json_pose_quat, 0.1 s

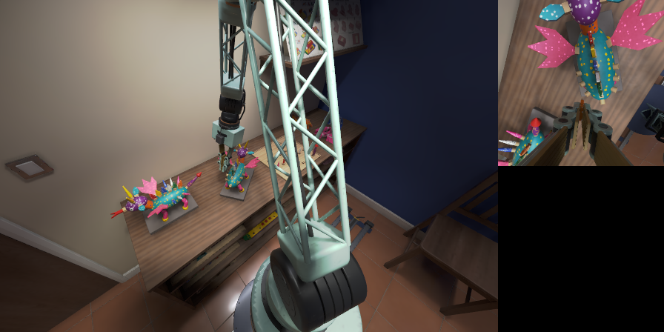R 605 -121 227, 6 20 -98, -95 -28 -11, 5. Camera 44 159 832, 56 -45 -70, -63 -78 0
{"arm": {"position": [0.605, -0.121, 0.227], "rotation": [0.098, -0.798, 0.594, 0.037], "gripper": 0.005}}

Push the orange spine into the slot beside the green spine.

{"arm": {"position": [0.582, -0.124, 0.215], "rotation": [0.064, -0.843, 0.532, 0.050], "gripper": 0.000}}
